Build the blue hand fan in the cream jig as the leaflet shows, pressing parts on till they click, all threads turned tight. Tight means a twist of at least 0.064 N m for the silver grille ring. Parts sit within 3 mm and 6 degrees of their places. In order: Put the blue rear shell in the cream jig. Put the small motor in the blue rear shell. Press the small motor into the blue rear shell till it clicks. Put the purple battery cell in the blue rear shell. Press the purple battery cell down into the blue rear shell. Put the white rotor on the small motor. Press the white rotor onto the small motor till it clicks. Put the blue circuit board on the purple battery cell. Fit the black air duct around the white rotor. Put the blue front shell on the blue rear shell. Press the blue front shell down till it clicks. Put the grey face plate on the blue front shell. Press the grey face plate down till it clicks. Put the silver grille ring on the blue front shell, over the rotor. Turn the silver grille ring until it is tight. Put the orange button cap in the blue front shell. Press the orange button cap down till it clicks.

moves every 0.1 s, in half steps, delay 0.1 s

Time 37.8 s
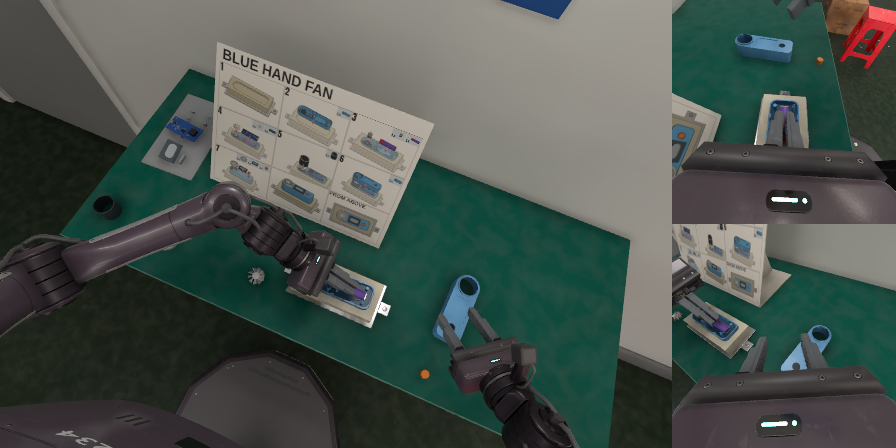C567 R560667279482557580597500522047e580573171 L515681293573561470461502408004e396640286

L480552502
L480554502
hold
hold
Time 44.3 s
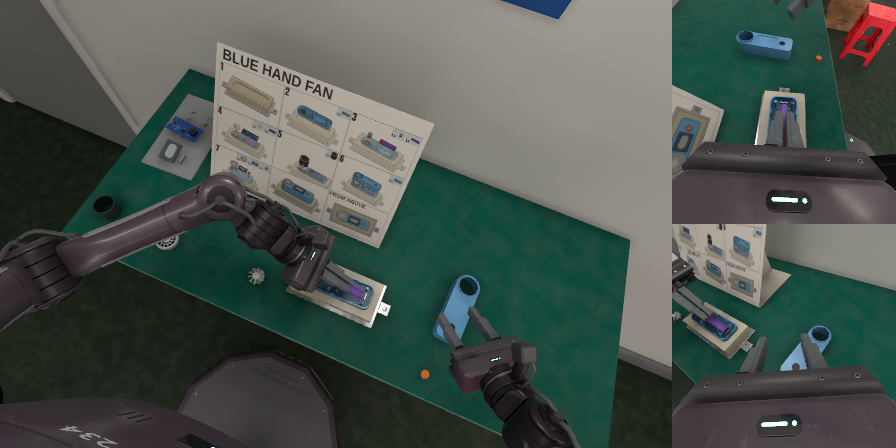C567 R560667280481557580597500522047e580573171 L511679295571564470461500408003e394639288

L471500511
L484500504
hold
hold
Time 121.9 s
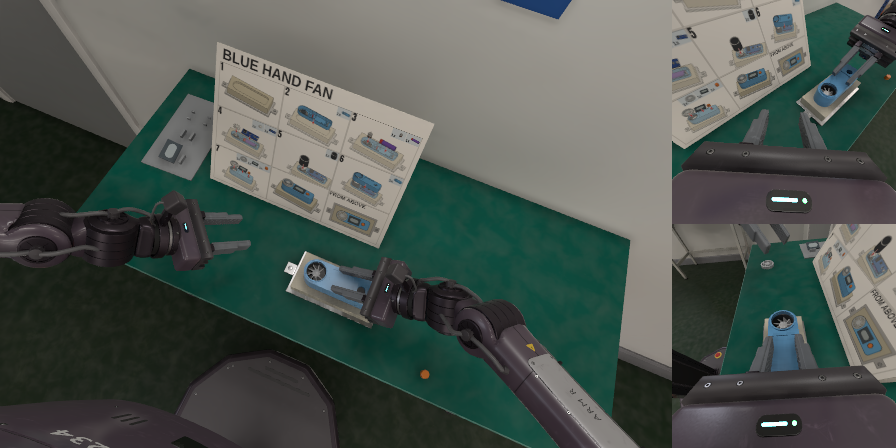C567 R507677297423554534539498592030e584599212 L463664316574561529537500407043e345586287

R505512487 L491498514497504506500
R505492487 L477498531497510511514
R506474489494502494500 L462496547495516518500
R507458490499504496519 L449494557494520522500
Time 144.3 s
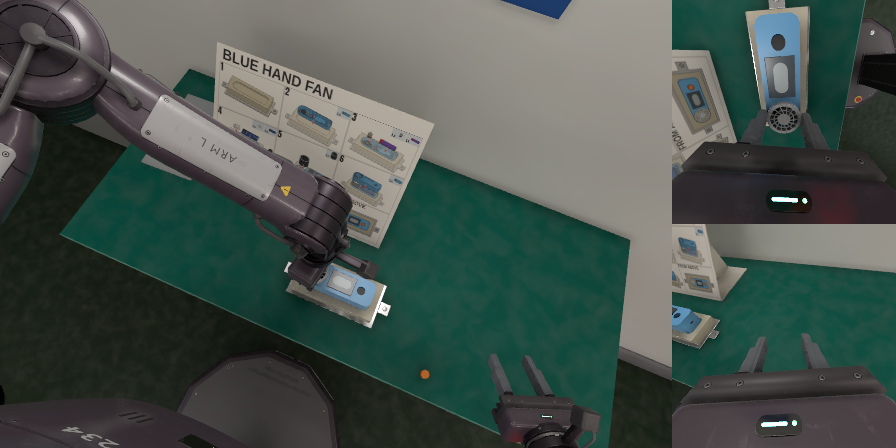C567 R581667261503557582600501496049e572565161 L497677301500600500440500420048e438563314

L497500500500602500500
L497500500500592500500
L497500500500574500509
L497500500501542499500
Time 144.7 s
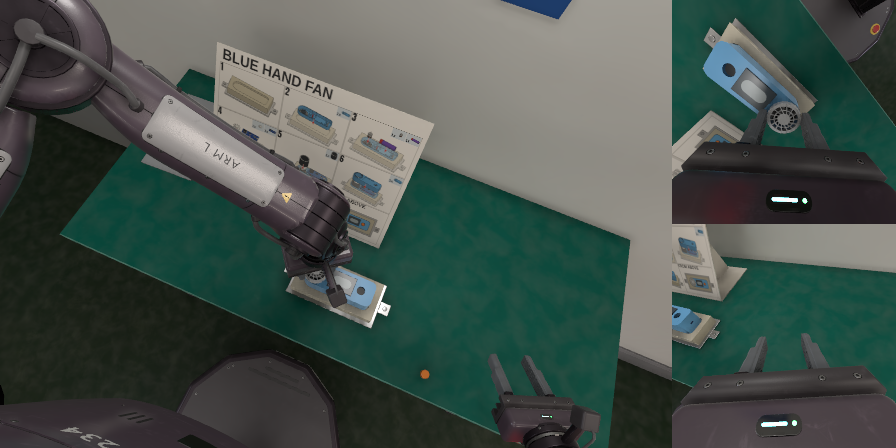C567 R581667261503557582600501496049e572565161 L497677301500600500402500481048e441557311

L497500500501514499500
hold
hold
hold
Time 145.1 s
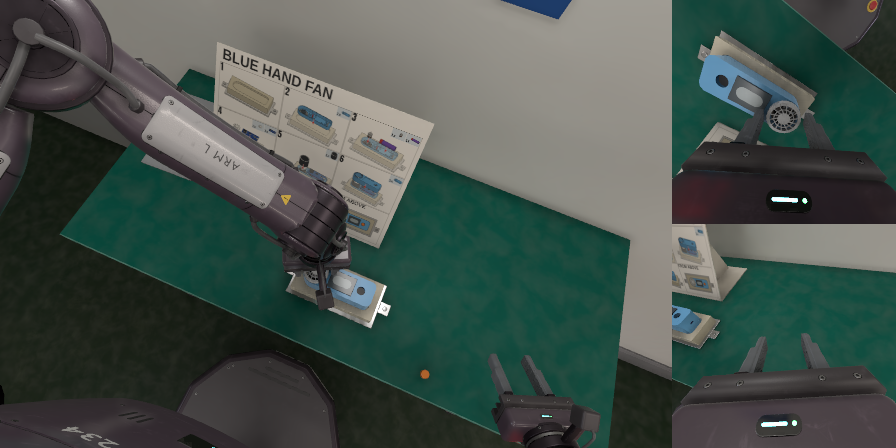C567 R581667261503557582600501496049e572565161 L497677301500600500400500493057e442555310

L499498499500494500500
L499498499500468500500
L499498499500438500500e496512507
L497498500500416500500
L499498499500402500500
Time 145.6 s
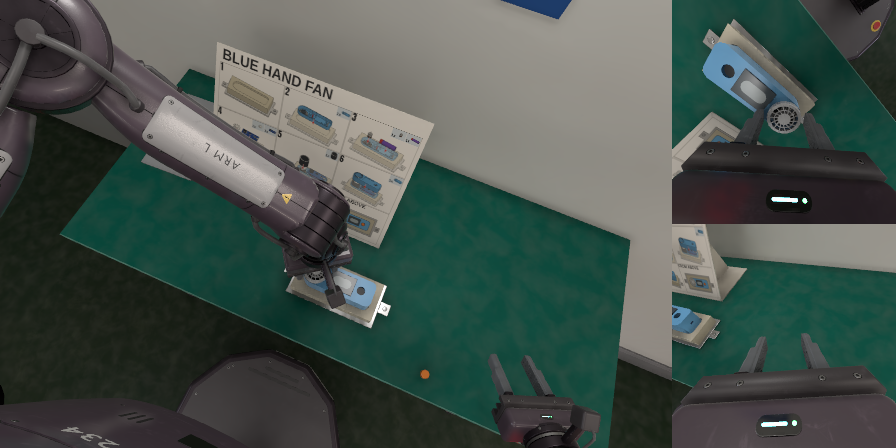C567 R581667261503557582600501496049e572565161 L497677301500600500405500469057e441557311

L497500500500394500500
L497500500500394500500
L496500498500394500500
L497498497500394500500
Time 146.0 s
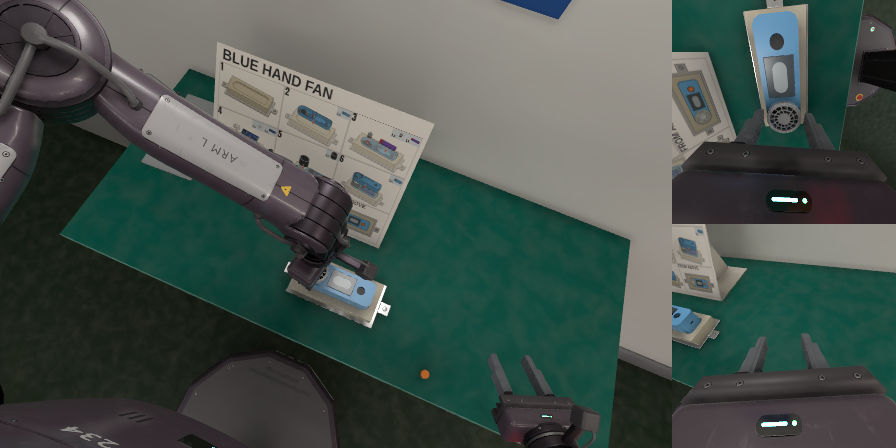C567 R581667261503557582600501496049e572565161 L497677301500600500454500411057e437564314

L499498499500396500500
L499500499501396499500
L497500500501394499500
L497498500500394500500e493526504
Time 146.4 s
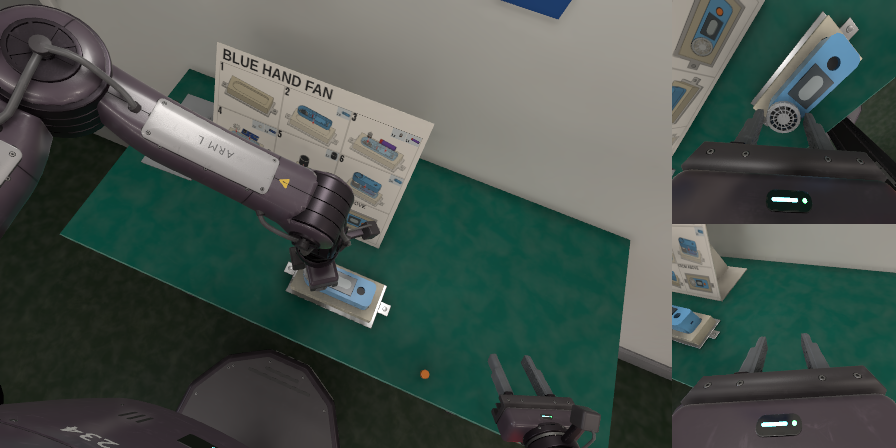C567 R581667261503557582600501496049e572565161 L497677301500600500532500405057e434572317

L499498499500394500500
L499500499500394500500
L499500499500394500500
L497498500500396500500e500520500
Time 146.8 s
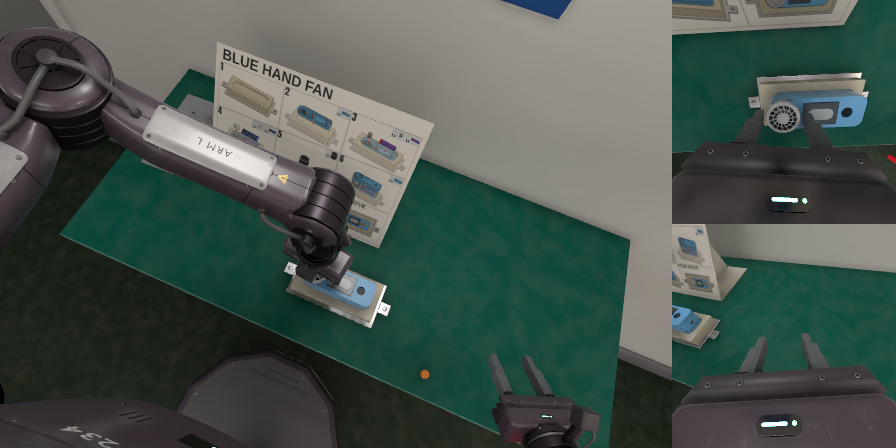C567 R581667261503557582600501496049e572565161 L497677301500600500591500458057e431578318

L496498498500396500500e504502499
Re501504499 L499498499500394500500e501500501
L499500499500394500500e504500499
L496500498500394500500e500504500
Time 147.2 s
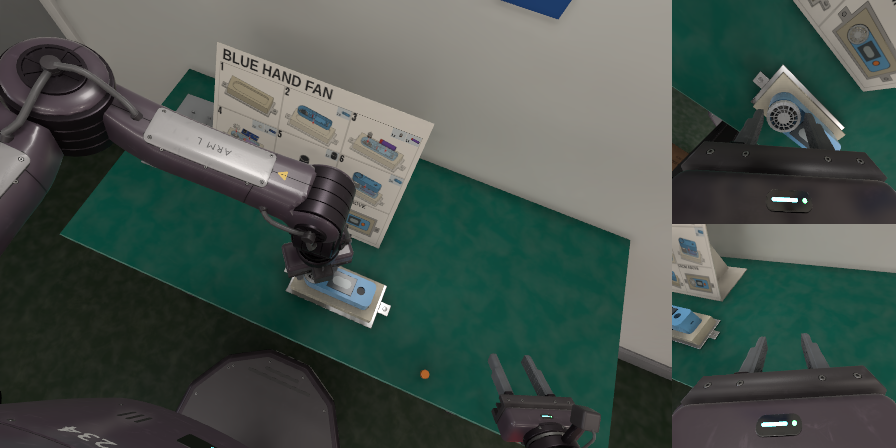C567 R581667261503557582600500496049e572565160 L497677301500600500593500536057e431581318

L499498499501394499500e504498499
L499498499500394500500e504502499
L499498499500394500500e504498499
L496500498500394500500e504500499
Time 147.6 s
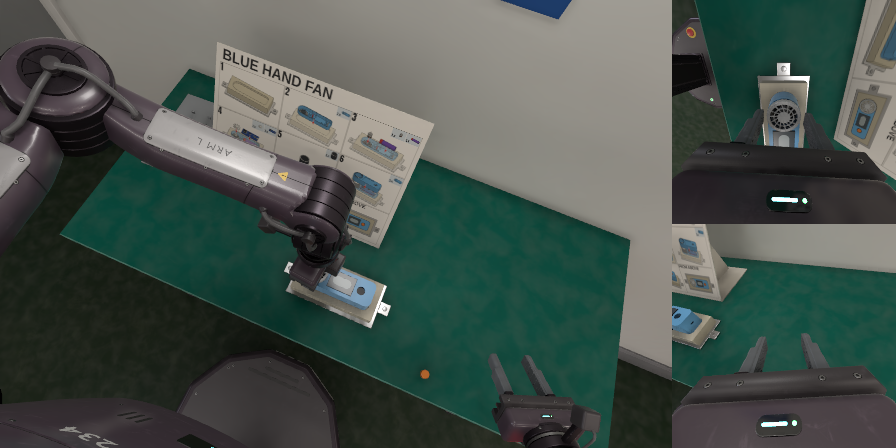C567 R581667261503557582600500496049e572565160 L497677301500600500538500593057e431581318

L497498500500396500500e504496499
L497500500499398499500
L499500499500408497500e493518501
L497498500500424500500
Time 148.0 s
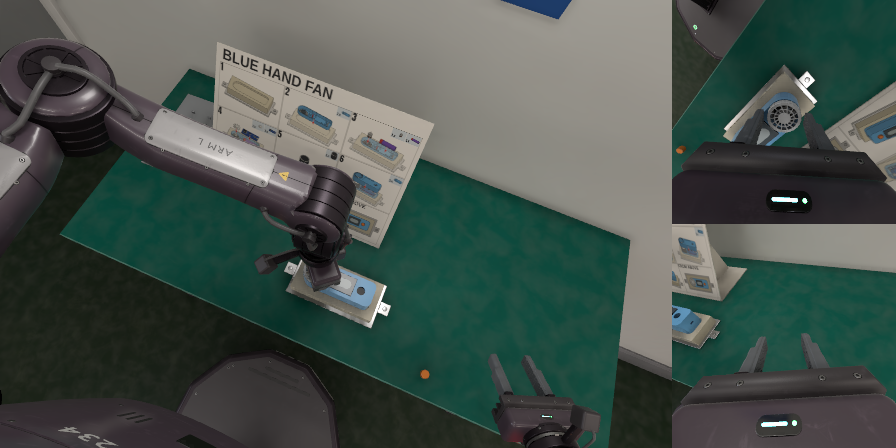C567 R581668261503557582600501496049e572565160 L497677301500600500460500592057e430582318

L496498498500456500500
L497500497
hold
hold
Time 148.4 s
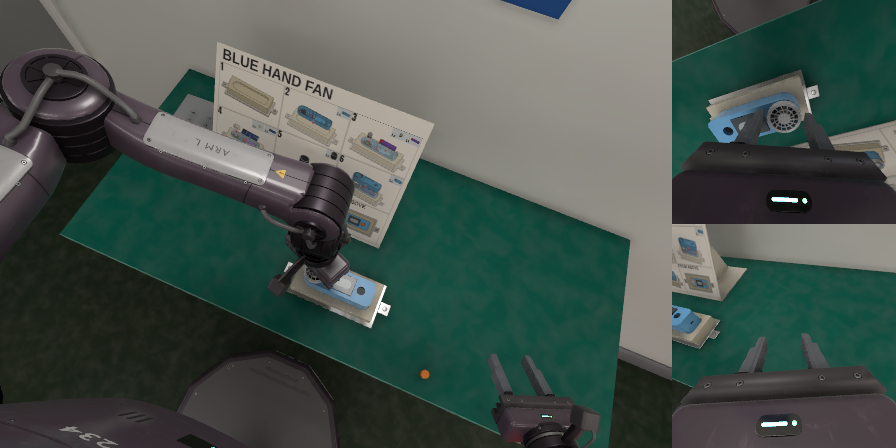C567 R581667261503557582600501496049e572565160 L497677301500600500430500572057e429584318

L499498499500500500489
hold
hold
hold
hold
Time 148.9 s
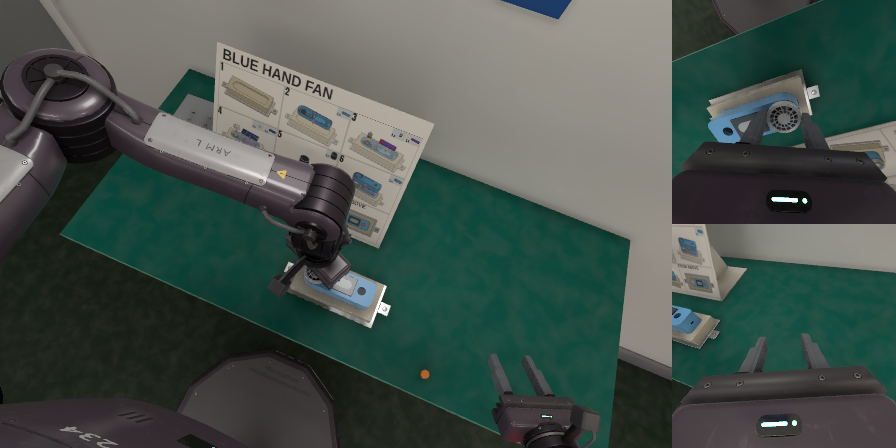C567 R581667261503557582600501496049e572565160 L497677301500600500430500572048e430584318

hold
L497500500500516500497
L497500500500546500500
L497498500500572500500
L499500499500590500500e509472497
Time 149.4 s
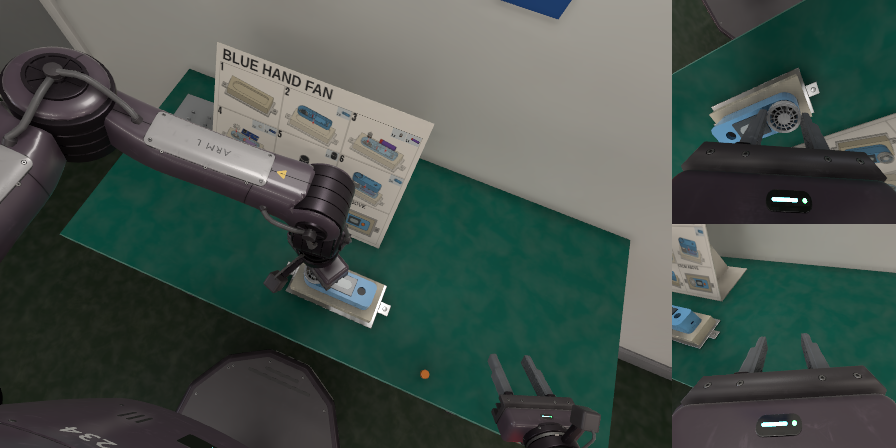C567 R581667261503557582600501496049e572565160 L497677301500600500443500582048e430583318

L497500497500598500500
L497498497500602500500
L497498500500602500500e514470495
L497498500501602499500
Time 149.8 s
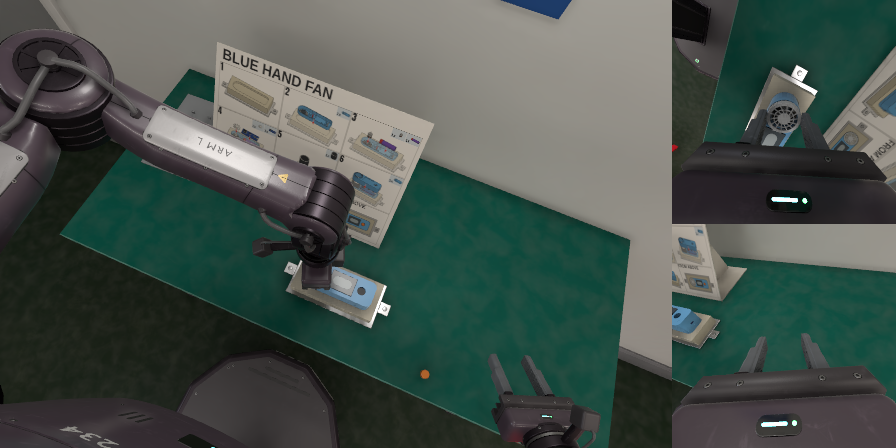C567 R581667261503557582600501496049e572565160 L497677301500600500512500599048e432577318

L497498500501602499500
L497498497500602500500e519470491
L499498499500602500500
L499498499500602500500
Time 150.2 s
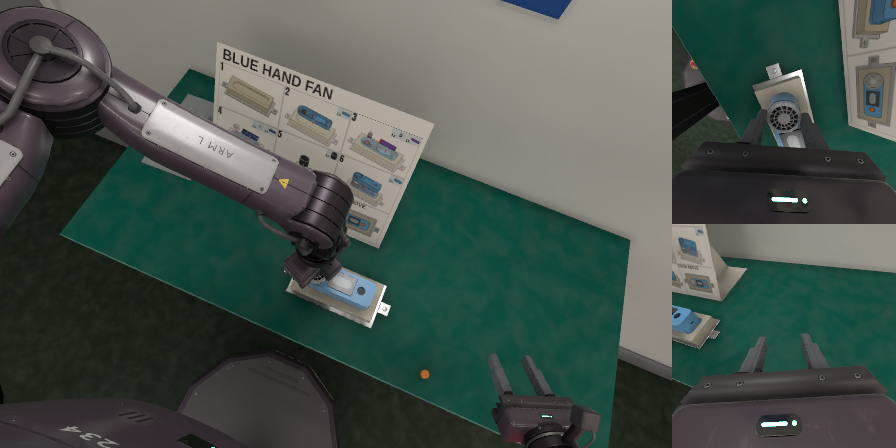C567 R581667261503557582600501496049e572565160 L497677301500600500578500562048e435570317

L497498500500602500500e520468486
L497498500501602499500
L497498500501602499500
L497498497500602500500e522468482
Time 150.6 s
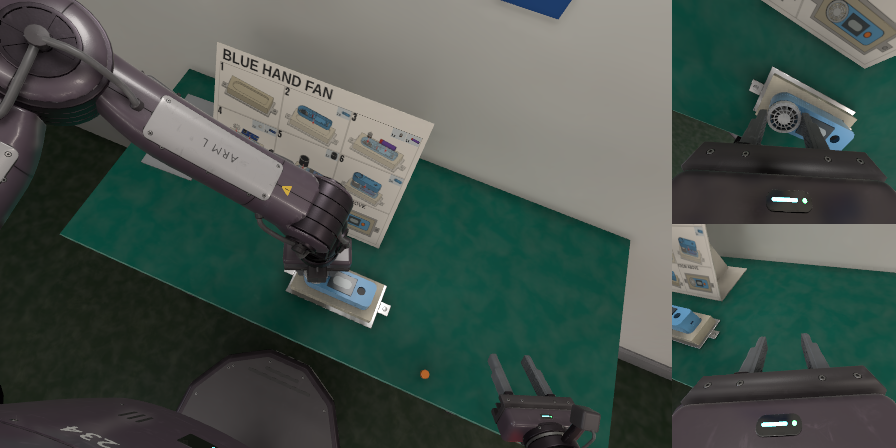C567 R581668261503557582600501496049e572565160 L497677301500600500599500489048e438563314

L497498497500602500500
L499498499500602500500e513480488
L497498500500600500500e507492493
L497496500500600500500e501498499
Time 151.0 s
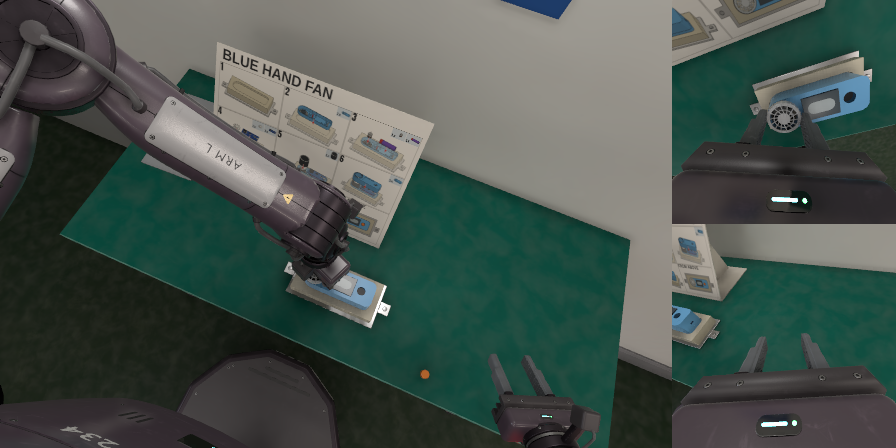C567 R581668261503557582600501496049e572565160 L497677301500600500563501422048e442557311

L499498499499602499500e500498500
L499498499499602499500e500498500
L499498499500602500500e501504501
L496498498500602500500e504504499
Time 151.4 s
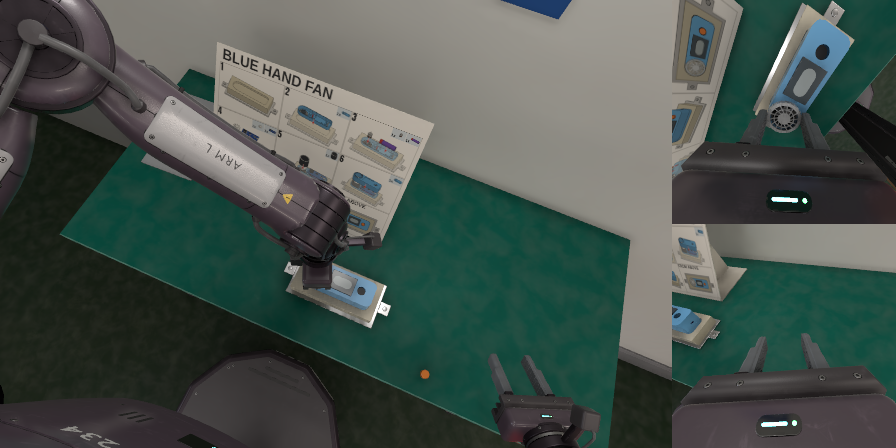C567 R581667261503557582600501496049e572565160 L497677301500600500491500400048e442556310

L496498498500596500500e503498497
L497498497500584500500e500502500
L497498497500560500500e498508504
L497498497500530500500
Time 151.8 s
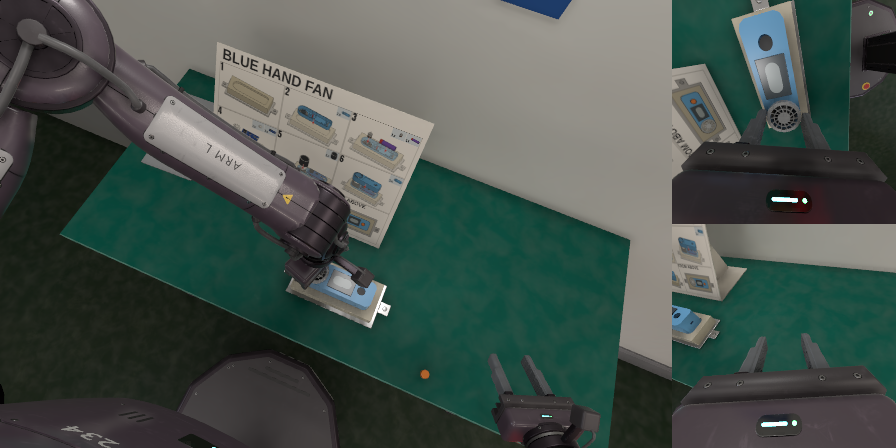C567 R581668261503557582600501496049e572566160 L497677301500600501429500429049e442557310

hold
hold
hold
L497500500500520500500
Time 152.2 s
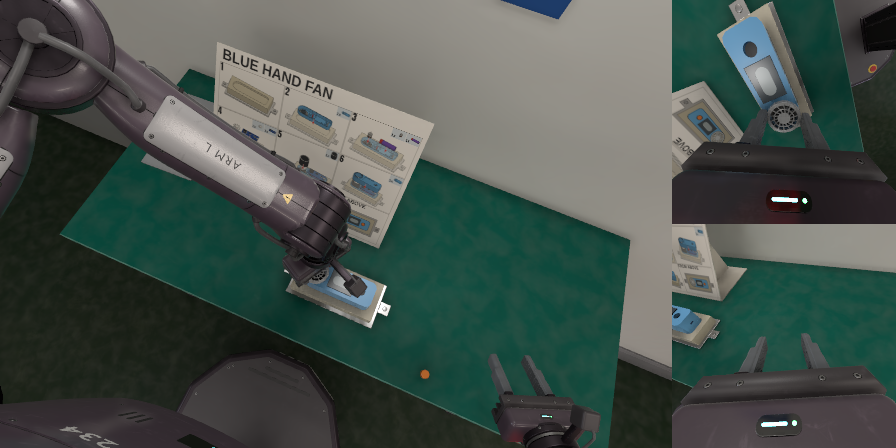C567 R581667261503557582600501496049e572565160 L497677301500600501421500439048e442557311

L497500500500536500500
L497498497500526500500
hold
hold
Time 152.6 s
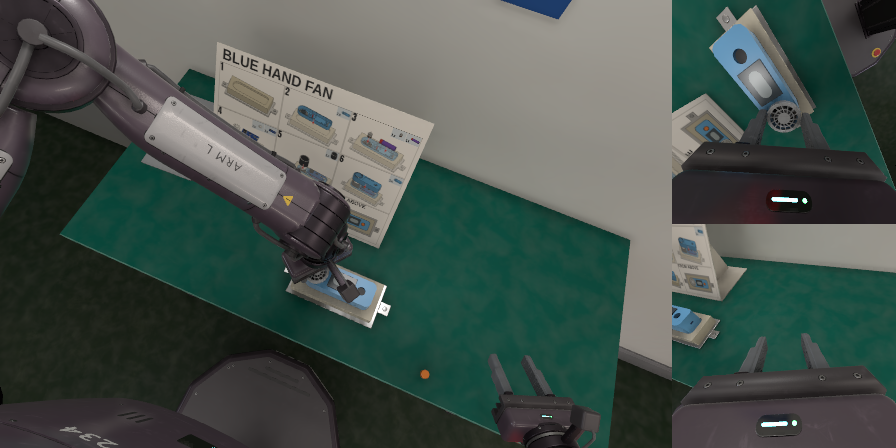C567 R581668261503557582600501496049e572565160 L497677301500600501412501453049e442556310

L496498498497502500510
L496498498499502501508
L499500499500502500500
L499498499
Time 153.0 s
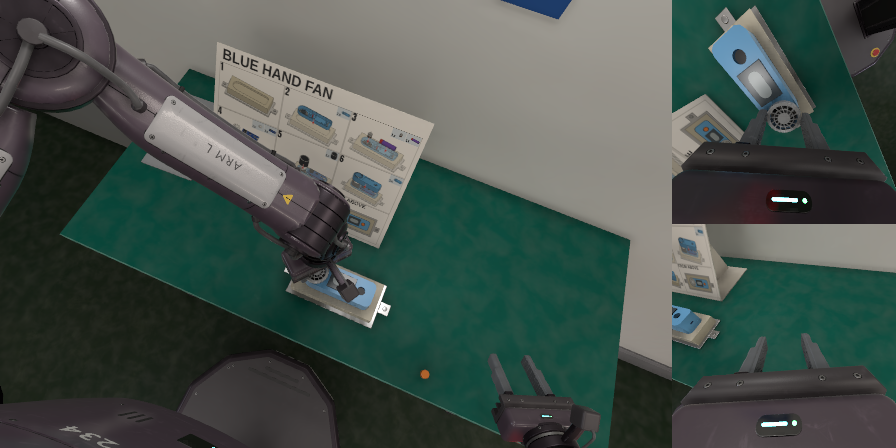C567 R581667261503557582600501496049e572565160 L497677301500600500412500453049e442556310

hold
hold
hold
hold
R483506494499496499500 L497478500
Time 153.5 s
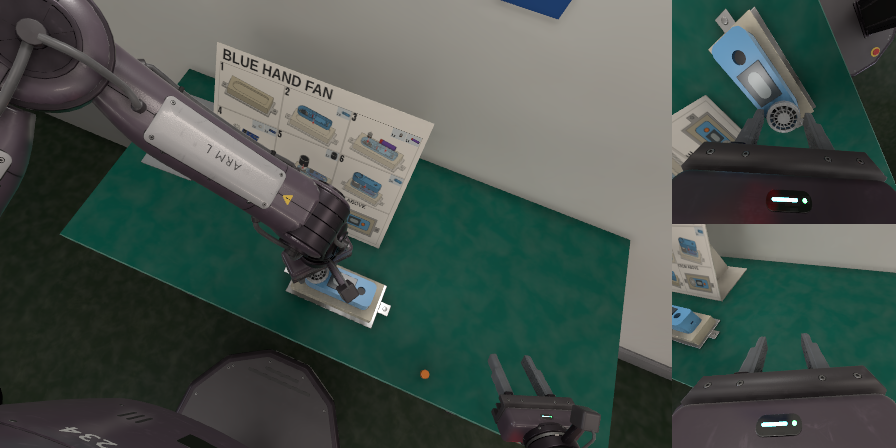C567 R581667261503557582600501496049e572565160 L497677301500600500411500454057e442556310

R465514489496492498481 L496458498
R445522480492490500500 L490458498496494498500
R428532474489486500500 L483466500492490494500
R421536473489482500500 L472480502487484493500
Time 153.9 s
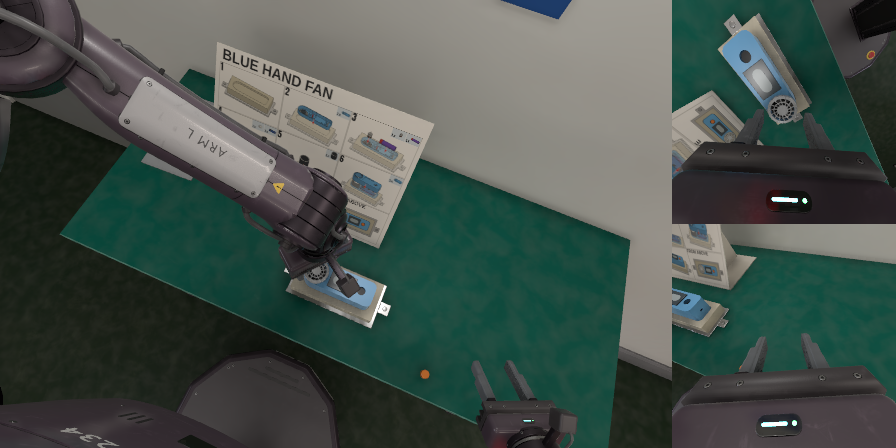C567 R573672258498561579600500502049e573565161 L496670301501600498413500451057e439551310

R421536473487482498500 L466490505483476488500
R430532476489484500500 L463496505482474487500
R443526477492488500500 L462496503481472485500e410528528
R458518482493492498500 L462494503482472484500e398540526
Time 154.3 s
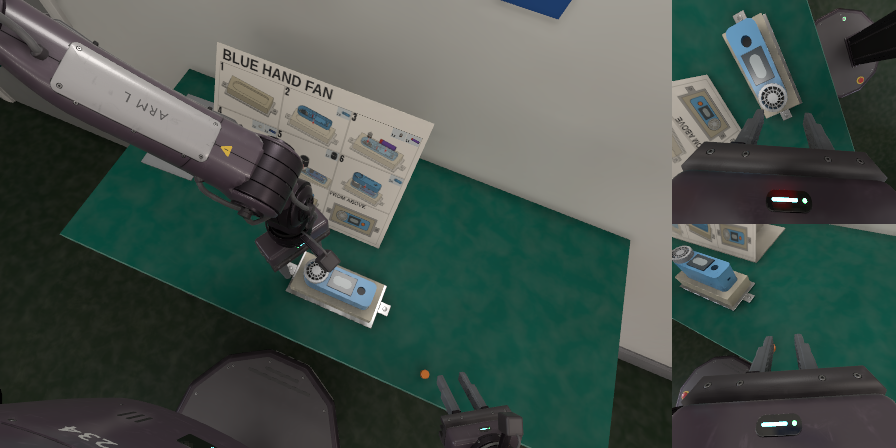C567 R557679252489568573599500514030e575567164 L489668302511599487422501437057e424552316

R473510489496494498500 L460494505482472484500e395538517
R486504494 L462494506483472483500e394544507
L463494505485474481500e393544497
L463494508486474480500
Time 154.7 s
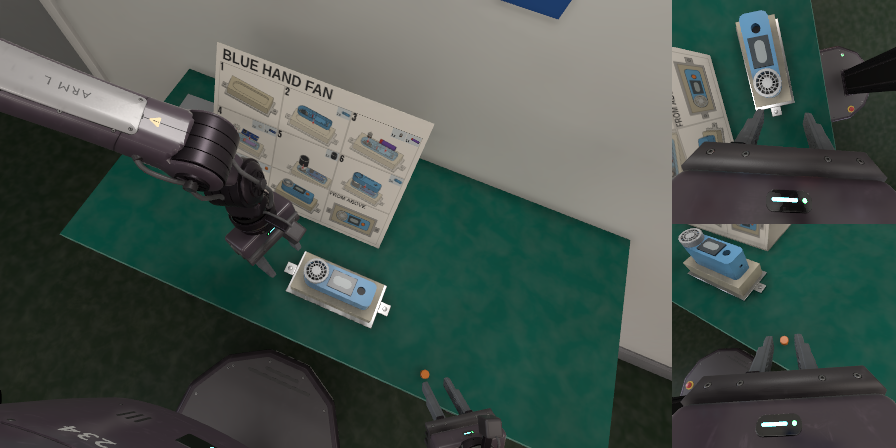C567 R552682250487570571598500518030e576568165 L481666304528594478438500422057e400560319

L463494508486472480500
L463494508488472478500e398542468
L462494509489472477500e399544458
L462492512489472477500e408538450
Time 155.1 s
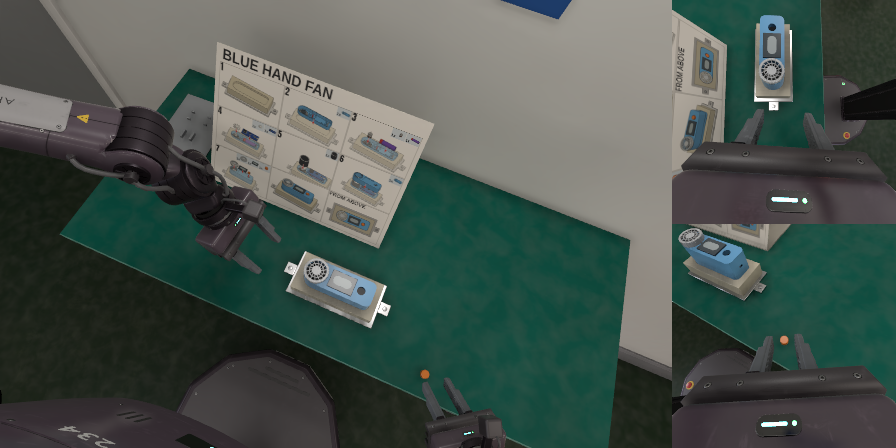C567 R552682250487570571598500518030e576568165 L473665305547585478456501410057e377569314

L464492512491472479500e416538444
L463492510492474477500e419538436
L463492510494474476500
L466492510496474479500
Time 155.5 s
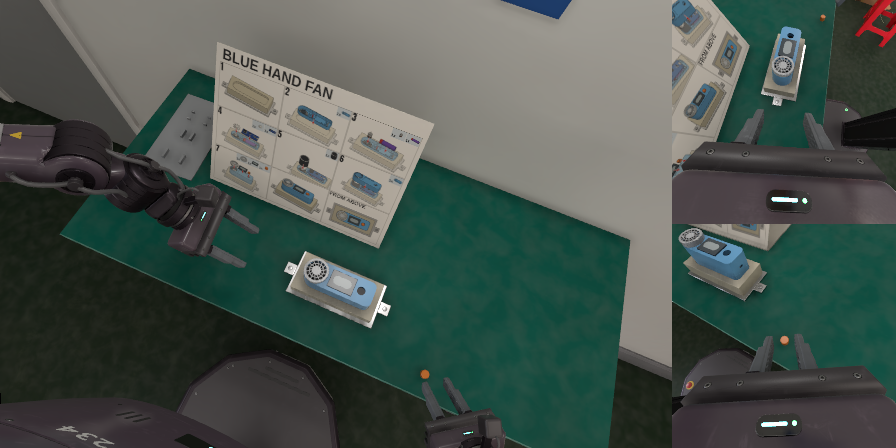C567 R552682250487570571598500518030e576568165 L465664308565574484476500403057e357577302

L470494509496478482500
L480496508498484486500
L487498504500490492500
L493498501
